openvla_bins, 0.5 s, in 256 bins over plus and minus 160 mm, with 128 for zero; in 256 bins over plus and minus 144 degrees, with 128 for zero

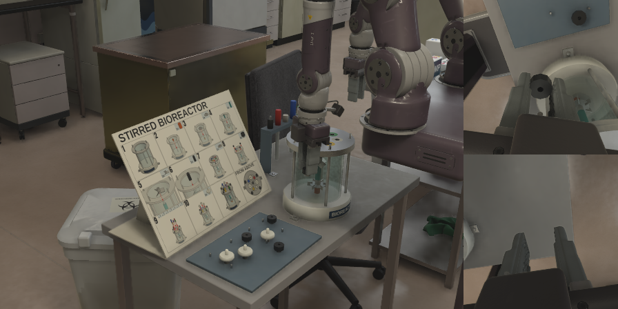R 381 -179 1796, -1 92 40, 65 -30 70, 30. L 187 30 1440, -1 91 41, -43 -37 82, 24. Base. Camera 782, 0 -92 -40

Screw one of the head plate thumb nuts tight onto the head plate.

128 128 128 128 128 128 82 137 93 138 128 119 124 0 128 128 128
